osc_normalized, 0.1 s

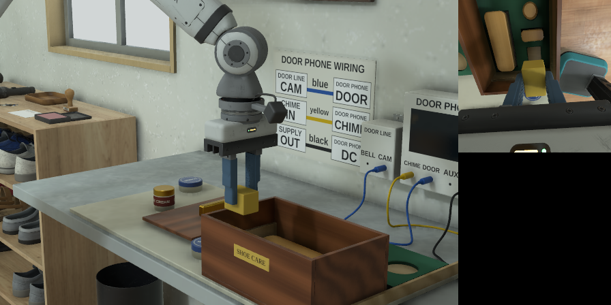R 534 -308 150, 0 0 -100, -95 -32 0, 31. Base. Camera 138 -1320 479, 34 91 -24, 94 -35 0

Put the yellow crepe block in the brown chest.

[0.001, -0.001, -0.025, 0.000, 0.000, 0.000, 0.98, 0.000, 0.000, 0.000]
